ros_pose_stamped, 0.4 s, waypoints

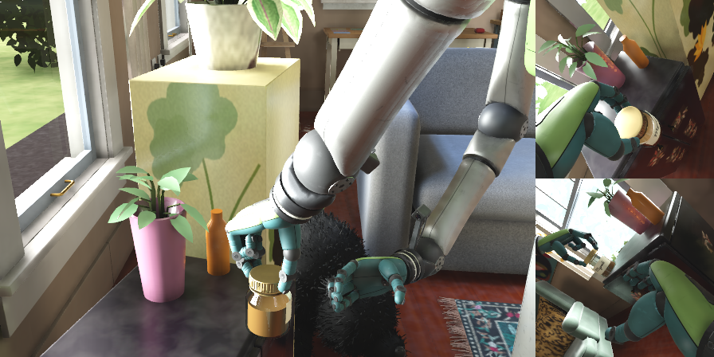R 363 47 5, 19 98 5, 98 -19 2, 82, tips 15 -2 124, 21 96 125, 4 95 125, -13 96 121, -28 95 107. L 527 158 108, 2 0 -100, -70 72 -1, 45, tips 15 -16 124, 25 -77 125, 7 -75 125, -10 -43 56, -22 -42 50. Camera 523 795 492, 1 -93 -36, -100 -1 0
right_pose: {position: {x: 0.3631, y: 0.0470, z: 0.0049}, orientation: {x: -0.527, y: -0.445, z: -0.563, w: 0.455}}
right_gripper: {position: 0.0823}
right_thumb: {thumb_x: 0.0149, thumb_y: -0.0019, thumb_z: 0.1240}
right_index: {index_x: 0.0211, index_y: 0.0955, index_z: 0.1253}
right_middle: {middle_x: 0.0043, middle_y: 0.0953, middle_z: 0.1255}
right_ring: {ring_x: -0.0129, ring_y: 0.0964, ring_z: 0.1212}
right_little: {little_x: -0.0277, little_y: 0.0954, little_z: 0.1069}
left_pose: {position: {x: 0.5272, y: 0.1578, z: 0.1077}, orientation: {x: -0.376, y: 0.927, z: -0.001, w: 0.009}}
left_gripper: {position: 0.0450}
left_thumb: {thumb_x: 0.0153, thumb_y: -0.0161, thumb_z: 0.1241}
left_index: {index_x: 0.0246, index_y: -0.0768, index_z: 0.1254}
left_middle: {middle_x: 0.0068, middle_y: -0.0753, middle_z: 0.1249}
left_ring: {ring_x: -0.0101, ring_y: -0.0433, ring_z: 0.0556}
left_little: {little_x: -0.0221, little_y: -0.0423, little_z: 0.0504}

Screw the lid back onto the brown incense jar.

right_pose: {position: {x: 0.3630, y: 0.0469, z: 0.0050}, orientation: {x: -0.527, y: -0.446, z: -0.563, w: 0.455}}
right_gripper: {position: 0.0822}
right_thumb: {thumb_x: 0.0150, thumb_y: -0.0022, thumb_z: 0.1243}
right_middle: {middle_x: 0.0044, middle_y: 0.0952, middle_z: 0.1255}
right_ring: {ring_x: -0.0130, ring_y: 0.0962, ring_z: 0.1212}
right_little: {little_x: -0.0278, little_y: 0.0962, little_z: 0.1068}
left_pose: {position: {x: 0.5583, y: 0.1551, z: 0.1092}, orientation: {x: -0.572, y: 0.820, z: -0.004, w: 0.006}}
left_gripper: {position: 0.0301}
left_thumb: {thumb_x: 0.0210, thumb_y: -0.0621, thumb_z: 0.1061}
left_index: {index_x: 0.0213, index_y: -0.0512, index_z: 0.1185}
left_middle: {middle_x: 0.0060, middle_y: -0.0545, middle_z: 0.1171}
left_ring: {ring_x: -0.0103, ring_y: -0.0432, ring_z: 0.0553}
left_little: {little_x: -0.0215, little_y: -0.0418, little_z: 0.0508}
